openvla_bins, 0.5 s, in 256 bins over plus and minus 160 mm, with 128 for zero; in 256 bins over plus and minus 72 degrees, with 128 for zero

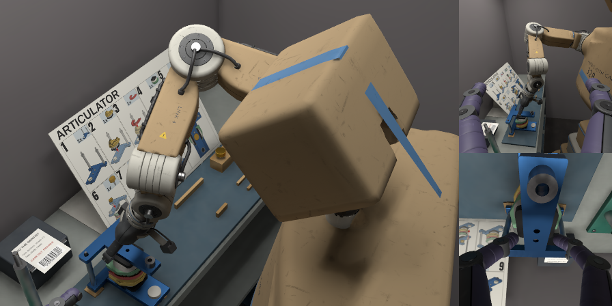R -216 185 1158, -38 49 78, -56 55 -62, 45, tips 0 -30 146, 0 31 147. L -247 141 670, 44 -56 70, 90 32 -30, 126, tips 0 75 146, 0 -74 147. Base. Camera 1065, 1 -73 -68

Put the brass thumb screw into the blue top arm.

156 82 159 135 116 96 80 128 128 128 128 127 128 128 128 128 128 128 128 255 128 128 128 128 128 128 128 128 128
